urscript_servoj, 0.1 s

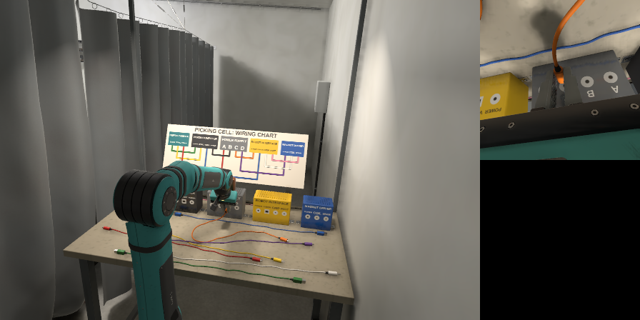R joints 15 -10 120 3 40 -6, 627 -147 70, 49 -10 -87, 19 98 0, 12. Base. Camera -642 -194 721, 95 -1 -31, 0 -100 3
servoj([0.2676, -0.1727, 2.0986, 0.0535, 0.6947, -0.1043])
rq_move(227)
set_base([0.000, 0.000, 0.0000])

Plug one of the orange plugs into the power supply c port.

servoj([0.2677, -0.1723, 2.0985, 0.0542, 0.6950, -0.1056])
rq_move(255)
set_base([0.000, 0.000, 0.0001])
